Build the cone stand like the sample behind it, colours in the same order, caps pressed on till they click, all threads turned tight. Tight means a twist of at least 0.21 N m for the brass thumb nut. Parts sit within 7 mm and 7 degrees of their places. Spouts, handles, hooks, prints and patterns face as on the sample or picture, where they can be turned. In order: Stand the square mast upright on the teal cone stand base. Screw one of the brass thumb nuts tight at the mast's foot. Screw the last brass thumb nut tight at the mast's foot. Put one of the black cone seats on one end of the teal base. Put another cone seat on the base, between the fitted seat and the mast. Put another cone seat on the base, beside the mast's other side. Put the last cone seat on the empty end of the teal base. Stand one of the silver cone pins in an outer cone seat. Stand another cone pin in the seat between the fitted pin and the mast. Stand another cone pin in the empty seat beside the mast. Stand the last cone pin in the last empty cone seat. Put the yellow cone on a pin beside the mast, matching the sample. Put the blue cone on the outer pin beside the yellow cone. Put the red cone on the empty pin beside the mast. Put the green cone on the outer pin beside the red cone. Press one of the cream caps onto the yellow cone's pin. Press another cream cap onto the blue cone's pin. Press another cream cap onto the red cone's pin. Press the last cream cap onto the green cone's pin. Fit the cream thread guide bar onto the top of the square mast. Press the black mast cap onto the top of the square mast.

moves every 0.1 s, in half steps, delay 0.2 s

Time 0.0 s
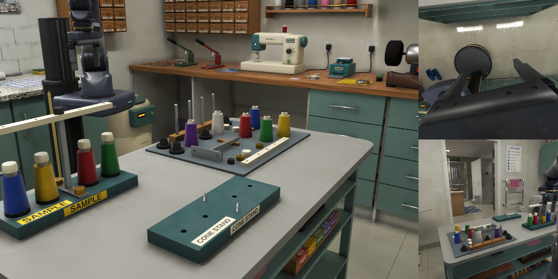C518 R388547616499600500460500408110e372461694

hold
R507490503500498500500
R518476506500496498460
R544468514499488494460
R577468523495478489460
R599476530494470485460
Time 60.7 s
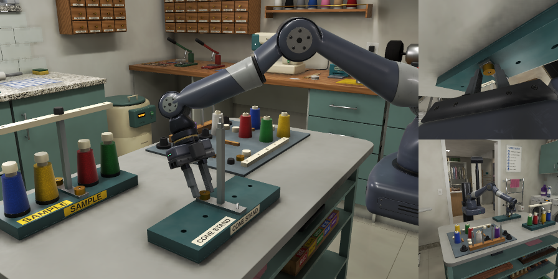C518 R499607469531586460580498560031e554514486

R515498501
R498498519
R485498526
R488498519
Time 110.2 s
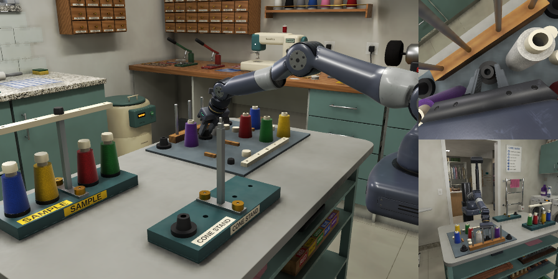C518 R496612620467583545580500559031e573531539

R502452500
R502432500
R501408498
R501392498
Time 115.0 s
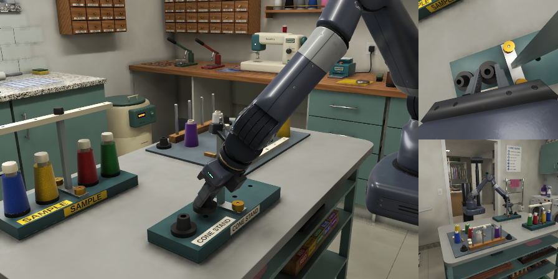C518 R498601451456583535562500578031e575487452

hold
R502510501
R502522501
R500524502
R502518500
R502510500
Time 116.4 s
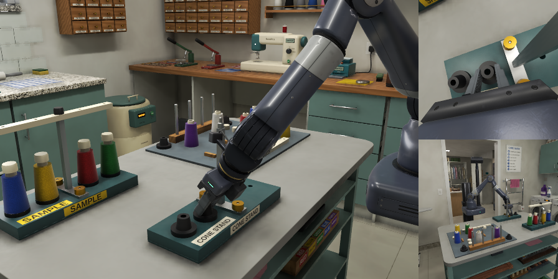C518 R499606451456583535562499579039e573491451

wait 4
R500498502
hold
hold
R502500501
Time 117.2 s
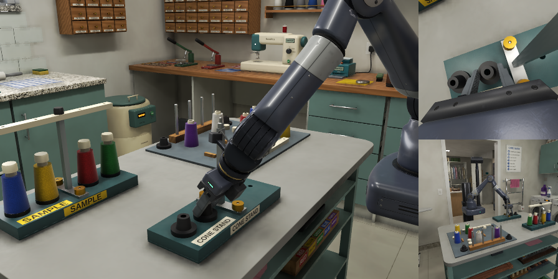C518 R498606451457583535562499578043e573491451

hold
R502496501
R500478502
R500454502
R500422500
R502396500500500500506
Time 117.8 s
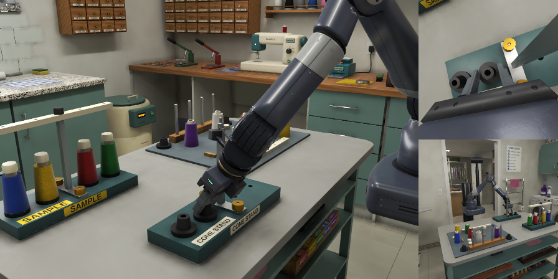C518 R498601452457583535562499579043e575488452

R502382500
R497384505
R478394521500502502500
R456414541
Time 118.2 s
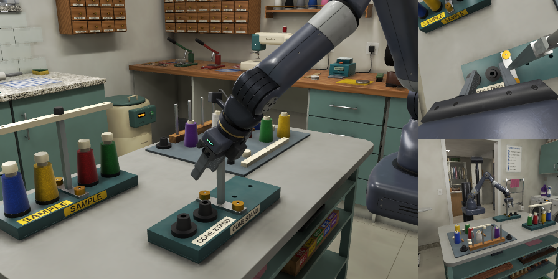C518 R498580452456583535562499579049e583479455

R437446564503504503500
R427480583505504503500
R423496594505504505500
R426496599503506505500
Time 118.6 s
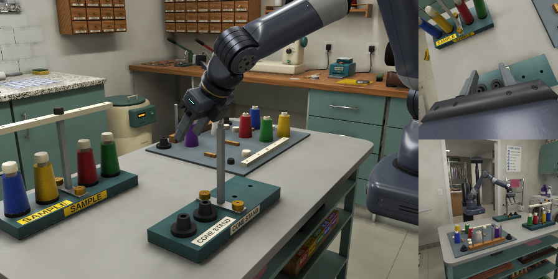C518 R487565462456582537564499577049e586476461

R433496600504506507500
R434498604506506507500
R438498605506506507500
R447496607506506507500
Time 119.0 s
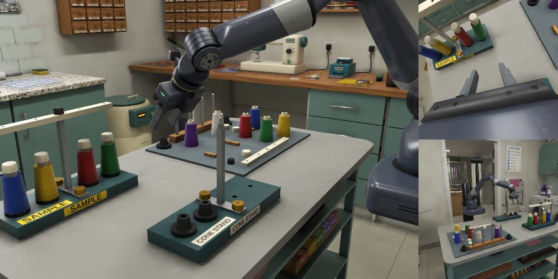C518 R469565487455579542567499574049e573485471

R453496609506506507500
R458496612506506507500
R465496613506506507500
R471496615506508507500
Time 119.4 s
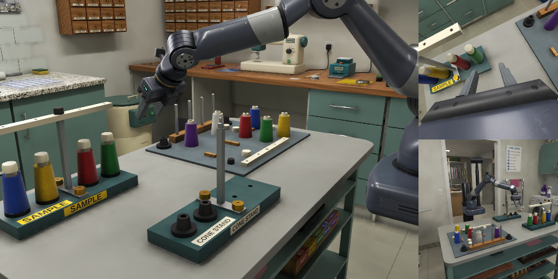C518 R458564511454575547571499571049e566493480

R479496620508508506500
R485496621508506506500
R491496619506506507500
R497496620505506505500
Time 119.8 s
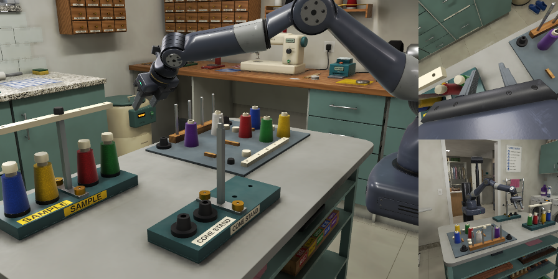C518 R453564534454571552574499567049e562500489

R503496620505506505500
R509496619505506505500
R513496620505506505500
R517498617505506505500
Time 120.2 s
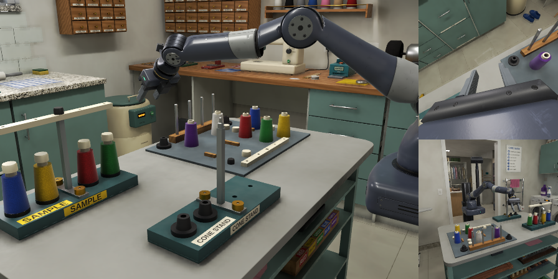C518 R452564561454568557577499563049e559508501

R523510616505504505500
R524530605505504503500
R519566572
R512598532
